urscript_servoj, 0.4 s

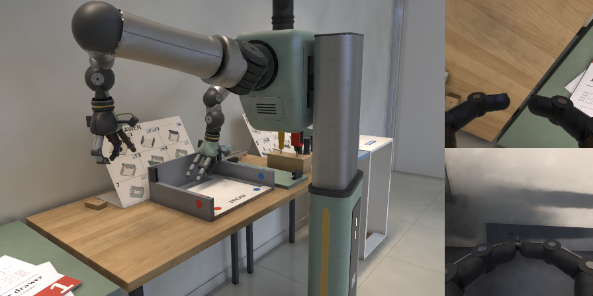R joints 96 35 -126 120 -54 -22 79, 448 -157 49, 20 5 -98, 0 100 5, 3, tips 0 -12 129, 23 97 134, 0 9 131, -23 101 130. L joints 129 66 -126 122 -82 12 67, 431 360 240, 1 -1 -100, -27 96 -1, 16, tips 0 18 129, 23 -103 129, 0 -16 130, -23 -103 129. Torso joints 754. Base. Camera -362 1074 521, 49 -84 -24, -86 -50 -4
servoj([1.6748, 0.6164, -2.1952, 2.0960, -0.9398, -0.3839, 1.3813]) # right
rq_move(250) # right
set_thumb([0.000, -0.012, 0.129]) # right
set_index([0.023, 0.097, 0.134]) # right
set_middle([0.000, 0.009, 0.131]) # right
set_ring([-0.023, 0.101, 0.130]) # right
servoj([2.2590, 1.1591, -2.2039, 2.1255, -1.4305, 0.2180, 1.1735]) # left
rq_move(222) # left
set_thumb([0.000, 0.018, 0.129]) # left
set_index([0.023, -0.103, 0.129]) # left
set_middle([0.000, -0.016, 0.130]) # left
set_ring([-0.023, -0.103, 0.129]) # left
set_torso([0.754])
set_base([0.000, 0.000, 0.0000])

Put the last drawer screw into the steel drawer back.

servoj([1.6657, 0.6152, -2.1955, 2.0696, -0.9322, -0.3634, 1.3603]) # right
rq_move(255) # right
set_thumb([0.000, -0.007, 0.126]) # right
set_middle([0.000, 0.001, 0.127]) # right
set_ring([-0.023, 0.102, 0.130]) # right
rq_move(221) # left
set_base([0.000, 0.000, -0.0002])
